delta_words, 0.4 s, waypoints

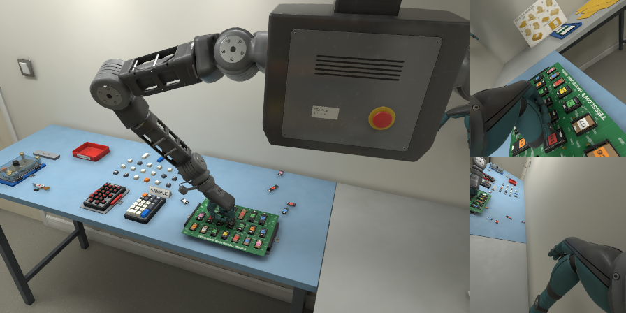R 693 496 941, 1 100 1, -60 0 80, 96, tips 15 -12 123, 21 106 124, 4 106 125, -13 107 122. L -33 784 860, 0 100 0, -95 0 30, 0, tips 18 -40 101, 20 -52 103, 7 -44 70, -10 -40 61. Base. Camera 803, 1 52 85, 100 -1 0

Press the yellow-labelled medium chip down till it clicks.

R up 1 L right 1 up 18 away 4 tipaway 0 open 8t499512505i498486505m499500504r500500504 B500500500
